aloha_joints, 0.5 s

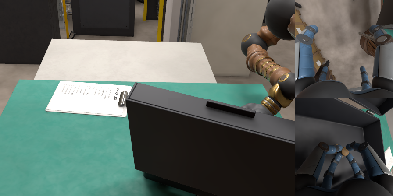R joints 32 42 -106 121 -1 -84 153, 563 131 79, 66 28 -70, 41 -91 2, 24, tips 0 -21 178, 23 -1 179, 0 23 179, -21 0 178. L joints -7 92 90 123 -87 -93 3, 420 613 278, 10 -3 -99, 47 -88 7, 195, tips 0 110 179, 110 0 179, 0 -110 179, -110 0 179. Torso joints 403. Camera 885 917 814, -6 -82 -56, -100 4 5
[-0.116, 1.605, 1.578, 2.139, -1.515, -1.617, 0.047, 1.00, 0.000, 0.110, 0.179, 0.110, 0.000, 0.179, 0.000, -0.110, 0.179, -0.110, 0.000, 0.179, 0.550, 0.729, -1.845, 2.108, -0.015, -1.461, 2.674, 0.12, 0.000, -0.021, 0.178, 0.023, -0.001, 0.179, 0.000, 0.023, 0.179, -0.021, 0.000, 0.178, 0.403]

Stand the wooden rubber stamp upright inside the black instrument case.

[-0.116, 1.604, 1.579, 2.137, -1.514, -1.616, 0.048, 1.00, 0.000, 0.110, 0.179, 0.110, 0.000, 0.179, 0.000, -0.110, 0.179, -0.110, 0.000, 0.179, 0.570, 0.693, -1.843, 2.099, -0.035, -1.448, 2.640, 0.05, 0.000, -0.014, 0.174, 0.013, 0.000, 0.174, 0.001, 0.012, 0.173, -0.011, -0.001, 0.173, 0.403]
